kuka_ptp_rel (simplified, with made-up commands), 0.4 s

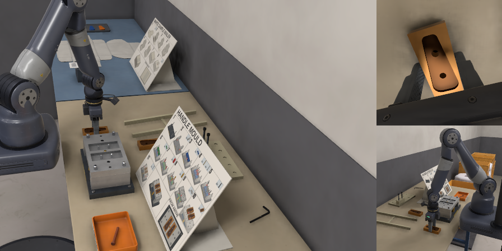R joints -35 46 115 0 19 35, 326 187 24, 0 0 -100, -1 -100 0, 46. Torso joints 595. Base. Camera 159 -1294 899, 32 81 -49, 94 -32 7

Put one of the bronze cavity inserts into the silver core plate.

PTP_REL {A1 -0.08, A2 -1.24, A3 0.20, A4 -0.10, A5 1.05, A6 0.18}
GRIP(35.9)
